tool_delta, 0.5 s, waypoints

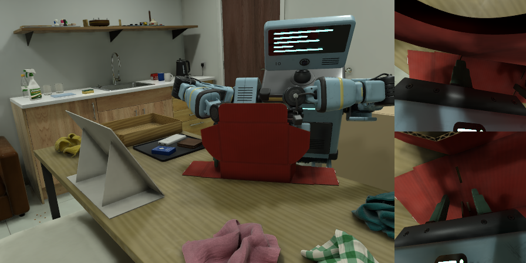R 77 451 1118, 0 100 0, 94 0 -34, 51. L 294 388 979, -8 97 -21, -94 0 35, 0. Base. Camera 475, -2 27 96, 100 6 0

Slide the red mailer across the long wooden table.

R481507517500501500449 L499500506500499500500 B500500500
